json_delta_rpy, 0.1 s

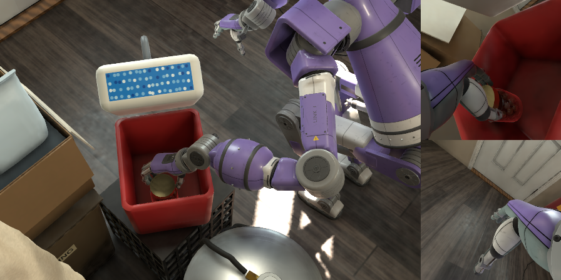R 507 66 483, 0 0 -100, 100 0 0, 96, tips 15 -12 123, 21 106 124, 4 106 125, -13 107 122. L 287 576 501, -5 18 -98, -92 -38 -2, 61, tips 15 -11 124, 21 -84 125, 4 -91 125, -12 -90 121. Camera -227 946 1755, 35 -38 -86, -73 -68 0

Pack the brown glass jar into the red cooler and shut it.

{"left": {"position": {"x": 0.3, "y": -0.4, "z": -12.0}, "rotation": {"roll": 0.1, "pitch": -0.1, "yaw": 0.0}, "grip": 0.48}}
